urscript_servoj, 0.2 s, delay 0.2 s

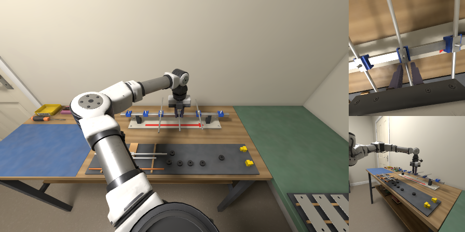R joints -44 106 95 92 74 84 -47, 784 -26 897, 0 -1 -100, 1 -100 1, 21. Torso joints 569. Base. Head 0 42. Camera 254 0 1367, 74 0 -67, 0 -100 0
servoj([-0.7688, 1.8515, 1.6604, 1.6140, 1.2864, 1.4632, -0.8268])
rq_move(205)
set_torso([0.569])
set_base([0.000, 0.000, 0.0000])
set_head([0.0015, 0.7313])

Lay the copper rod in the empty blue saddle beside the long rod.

servoj([-0.7864, 1.8781, 1.6277, 1.6167, 1.2580, 1.4936, -0.8012])
